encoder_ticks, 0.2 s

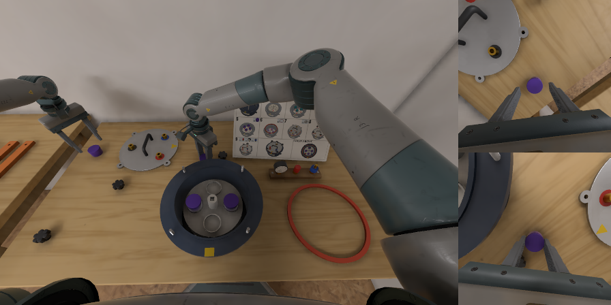R joints 96 -4 -117 79 -78 65 -57, 591 119 29, 0 0 -100, 71 71 0, 48. L joints 100 62 -119 66 -77 74 -119, 628 629 68, 0 0 -100, -87 50 0, 76. Torso joints 639. Base. Camera 134 5 601, 65 1 -76, 2 -100 0
3144,2000,720,2943,1165,2786,1405,48,3184,2749,698,2798,1170,2887,699,76,639,0,0,2048

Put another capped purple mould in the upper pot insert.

3190,2015,748,2978,1192,2816,1415,38,3184,2750,698,2800,1169,2887,700,76,639,0,0,2048
